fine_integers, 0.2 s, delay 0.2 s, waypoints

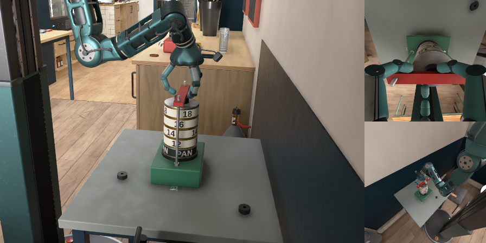R 413 2 252, 0 -1 -100, -52 -85 1, 55, tips 0 -36 140, 31 18 140, -31 18 140. Base. Camera 471 -1029 561, -6 93 -36, 100 8 4
41287,171,25206,30094,-8486,15,5486,0,-3600,13979,3065,1769,13986,-3100,1790,14041,0,0,0

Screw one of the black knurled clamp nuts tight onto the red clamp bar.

41299,167,26521,30111,-8496,13,5358,0,-3490,13972,2999,1762,14017,-3120,1786,14031,77,0,-7
